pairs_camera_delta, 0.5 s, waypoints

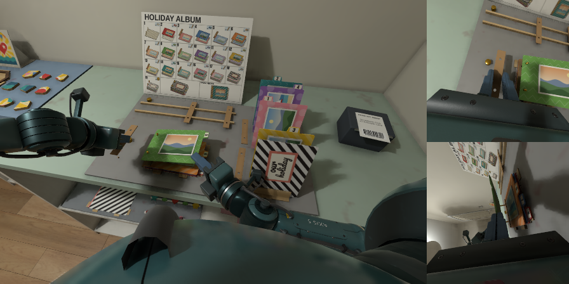R -43 44 490, -63 -50 60, 15 67 72, 1. L -257 -11 521, 12 3 99, 98 14 -12, 20. Base. Head -14 49. Camera 470, 0 -66 -75

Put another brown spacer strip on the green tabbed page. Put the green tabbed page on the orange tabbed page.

R: position x=-2 y=+5 z=+6 rotation rx=-0.5 ry=+2.5 rz=-2.8 grip=+11 | L: position x=+58 y=+3 z=+2 rotation rx=+1.5 ry=+0.5 rz=-0.4 grip=-19 | base forward=+0 left=+0 turn_left=+0.0 | head pan=+0.1 tilt=-0.1
